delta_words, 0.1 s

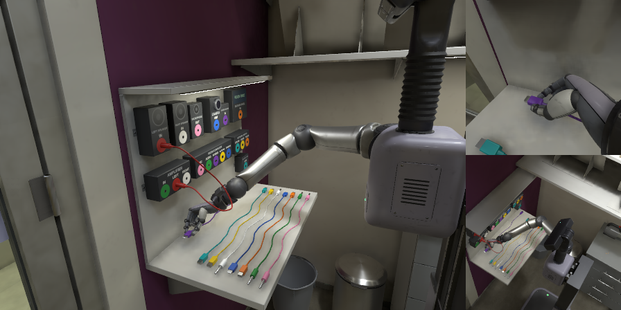R -154 488 776, -36 66 -65, -87 2 50, 6, tips 13 26 104, 13 52 106, 6 37 55, -8 36 49. Base. Camera 534, -1 30 96, 100 4 0

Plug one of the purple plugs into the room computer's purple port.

R right 27 up 37 near 1 tipaway 3 cw 8 tipright 7 close 6t501508498i501492498m500500500r500500500
